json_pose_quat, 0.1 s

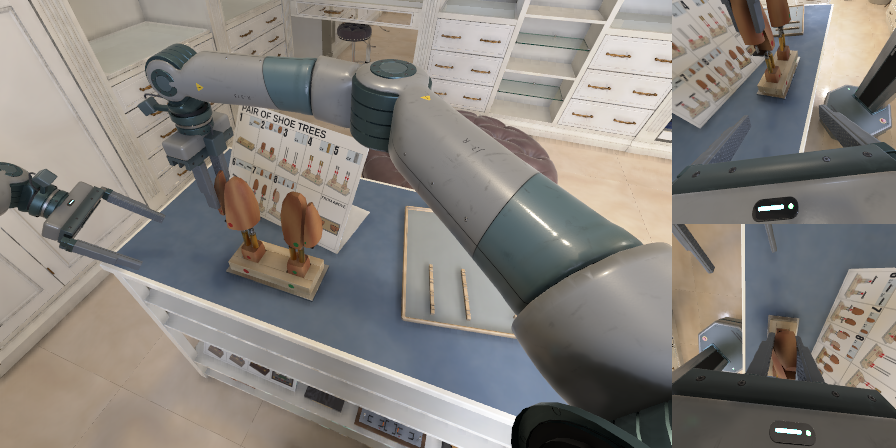R 710 42 220, 0 0 -100, 75 -67 0, 34. L 721 222 134, -24 -75 -62, -95 30 0, 128. Base. Head -19 46. Camera 134 -24 678, 65 -23 -72, -33 -95 0
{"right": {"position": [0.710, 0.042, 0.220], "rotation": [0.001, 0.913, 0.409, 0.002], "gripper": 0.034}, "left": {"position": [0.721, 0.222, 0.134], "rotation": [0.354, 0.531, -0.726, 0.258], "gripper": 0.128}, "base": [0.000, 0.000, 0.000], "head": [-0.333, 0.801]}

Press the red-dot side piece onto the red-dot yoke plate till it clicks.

{"right": {"position": [0.710, 0.040, 0.216], "gripper": 0.023}, "left": {"position": [0.721, 0.221, 0.134]}}
